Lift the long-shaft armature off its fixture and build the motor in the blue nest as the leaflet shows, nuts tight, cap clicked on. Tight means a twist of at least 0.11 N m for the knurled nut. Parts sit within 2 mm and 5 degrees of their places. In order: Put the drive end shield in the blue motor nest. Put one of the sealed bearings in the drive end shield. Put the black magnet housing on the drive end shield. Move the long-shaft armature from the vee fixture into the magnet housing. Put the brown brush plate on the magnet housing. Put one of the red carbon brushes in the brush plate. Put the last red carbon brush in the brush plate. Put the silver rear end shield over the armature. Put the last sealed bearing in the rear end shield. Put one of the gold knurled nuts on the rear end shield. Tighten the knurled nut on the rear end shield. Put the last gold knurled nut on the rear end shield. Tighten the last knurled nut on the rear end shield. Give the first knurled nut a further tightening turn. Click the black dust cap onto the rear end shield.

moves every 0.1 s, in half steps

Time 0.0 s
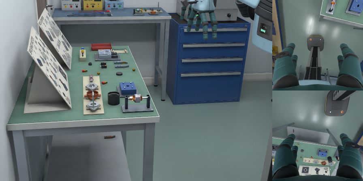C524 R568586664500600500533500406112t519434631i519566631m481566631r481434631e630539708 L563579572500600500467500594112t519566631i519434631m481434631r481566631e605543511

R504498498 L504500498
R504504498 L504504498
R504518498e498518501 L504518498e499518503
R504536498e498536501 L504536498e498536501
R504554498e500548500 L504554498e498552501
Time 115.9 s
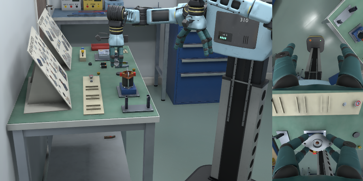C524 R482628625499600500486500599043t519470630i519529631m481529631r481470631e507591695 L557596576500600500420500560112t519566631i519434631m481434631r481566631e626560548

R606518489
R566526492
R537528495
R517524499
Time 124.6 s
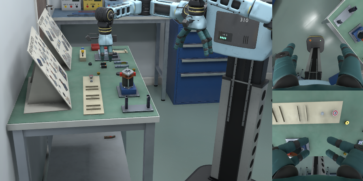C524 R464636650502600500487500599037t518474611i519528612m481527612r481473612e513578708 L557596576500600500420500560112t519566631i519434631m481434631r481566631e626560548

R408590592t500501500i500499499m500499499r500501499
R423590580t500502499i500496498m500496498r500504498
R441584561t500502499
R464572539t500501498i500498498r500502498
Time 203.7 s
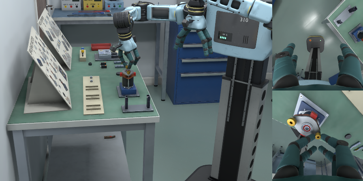C524 R496633634518597517441497580011t519488631i519515631m481509630r481490629e508584698 L557596576500600500420500560112t519566631i519434631m481434631r481566631e626560548

R508498482500634500500
R506498482500634500500
R501498482500634500500
R498498484500634500500
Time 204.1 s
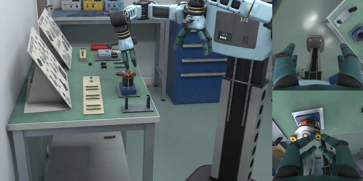C524 R496633631524597501508497600011t519488631i519515631m481509630r481490629e510583702 L557596576500600500420500560112t519566631i519434631m481434631r481566631e626560548

R496498484499634498500
R492498486499632498500
R490498487499632498500
R487498490499632498500
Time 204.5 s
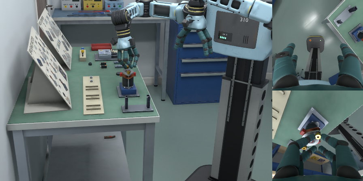C524 R495633628519597485571497570011t519488631i519515631m481509630r481490629e513580708 L557596576500600500420500560112t519566631i519434631m481434631r481566631e626560548

R486498493500634500500
R486498497500634500500e517492525
R485498500498634501500e514496523
R486498503497634499500
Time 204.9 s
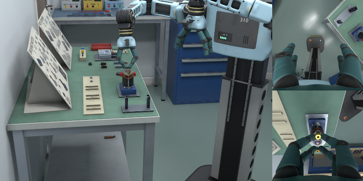C524 R492633627504597476600497506011t519488631i519515631m481510630r481490629e516578712 L557597576500600500420500560112t519566631i519434631m481434631r481566631e626561548

R487498505497630499500
R490498506497614499500
R492498508500594500500
R496498506500562500500
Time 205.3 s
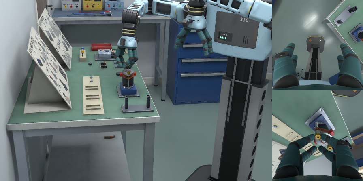C524 R489633628489597478584497446011t519487631i519515631m481509630r481490629e517578714 L557596576500600500420500560112t519566631i519434631m481434631r481566631e626560548

hold
hold
hold
hold
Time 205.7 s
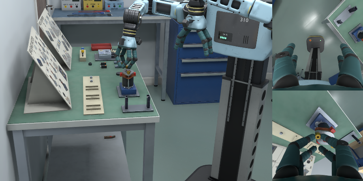C524 R489633629486597479575497434011t519487631i519515631m481509630r481490629e517578714 L557596576500600500420500560112t519566631i519434631m481434631r481566631e626560548

hold
Rt500502500i500496498
Rt500501500i500499500
Rt500499500i500501500m500501500r500499500
Rt500497500i500503500m500504500r500496500
Rt500495500i500504500m500505500r500495500
Rt500496500
Ri500502500m500504501r500496501
Rm500504501r500497501
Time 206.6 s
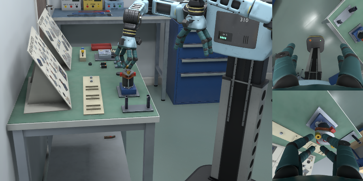C524 R489633629486597479575497434021t519482631i519519632m481515630r481485630e517578714 L557596576500600500420500560112t519566631i519434631m481434631r481566631e626560548

Rt500499500i500500499r500497501
R504488500m500503501
R504476500r500498501
R504468500
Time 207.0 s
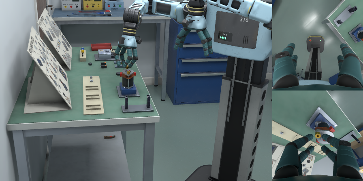C524 R489631629486597479575497434021t519481631i519519631m481518631r481482631e517578714 L557596576500600500420500560112t519566631i519434631m481434631r481566631e626560548

R502468499
R502474499
R502480499
hold
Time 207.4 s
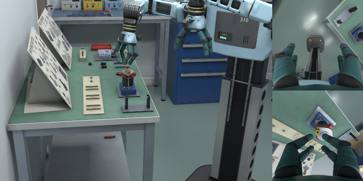C524 R489627628486597479575497434021t519481631i519519631m481518631r481482631e517577714 L557596576500600500420500560112t519566631i519434631m481434631r481566631e626560548

hold
hold
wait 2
Rt500498501i500502501m500503501r500497501
Rt500486503i500513504m500514503r500486503
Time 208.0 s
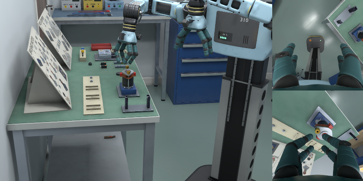C524 R489627628486597479575497434023t519480632i519520631m481519632r481481632e517577714 L557596576500600500420500560112t519566631i519434631m481434631r481566631e626560548

Rt500470503i500530504m500531503r500469503
Rt500460500i500541500m500538501r500460500
Rt500468497i500536497m500536497r500465497
Rt500480496m500524496r500477496
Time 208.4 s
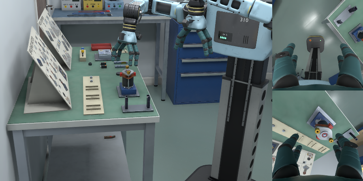C524 R489627628486597479575497434103t519440633i519559633m481558633r481442633e517577714 L557596576500600500420500560112t519566631i519434631m481434631r481566631e626560548

hold
Rt500496499
hold
R503498501501490502500t500512500i500489500m500489500r500511500
R502498504501468502500r500512500
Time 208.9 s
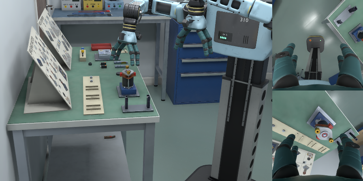C524 R489627628486597479576497435111t519436631i519564632m481564631r481436631e517577714 L557596576500600500420500560112t519566631i519434631m481434631r481566631e626560548

R502498506500438500500t500511500i500489500m500489500r500511500
R501496508500408500500t500511499i500490499m500490499r500510499
R501496508498386501500t500511497i500490499m500490499r500510499
R499496509499374503500t500512492i500490496m500489496r500511495
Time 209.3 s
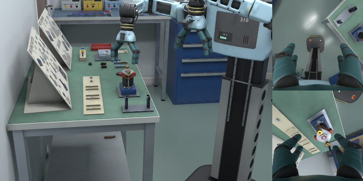C524 R489627629496597476595497470080t519453630i519549631m481550631r481451631e518577714 L557596576500600500420500560112t519566631i519434631m481434631r481566631e626560548

R500496506498370501500t500516484i500489489m500488489r500512488
R500496506499368503500t500515484i500484484m500483483r500517483
R500496506498368501500t500512487i500485484m500485484r500515484
R500496506498366501500t500509492i500488487m500488487r500511488
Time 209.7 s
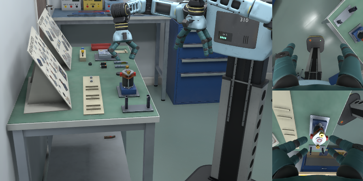C524 R489627630512597478592497539045t519471613i519533618m481532617r481469617e515578712 L557596576500600500420500560112t519566631i519434631m481434631r481566631e626560548

R502496506498366501500t500508496i500492491m500492492r500508492
R502496506498366501500t500510498i500492495m500492495r500508496
R502496506498366501500t500506499i500491498m500491498r500510498
R502494506498368501500t500501499i500499499m500499499r500501499e470516449
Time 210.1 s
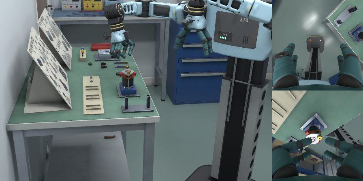C524 R489626632524597490544498590025t519482609i519523610m481522609r481478610e511581705 L557596576500600500420500560112t519566631i519434631m481434631r481566631e626560548

R502496506498368501500t500503499i500498499m500499499r500501499
R504496505500368500500t500502500i500496500m500496500r500503500
R504496505500366500500t500501500i500497499m500497499r500503499
R504496505500366500500i500497499m500497499r500503499e484506461
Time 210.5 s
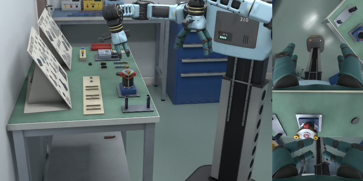C524 R489626633524597508475499597019t519483609i519519609m481519609r481481609e507583697 L557596576500600500420500560112t519566631i519434631m481434631r481566631e626560548

R504496505500366500500t500500501i500498500m500498500r500502500
R507494506500368500500t500501500i500498500m500498500r500501500
R507496506500368500500i500499500m500499500r500501500
R508494508502368499500m500499501r500501501
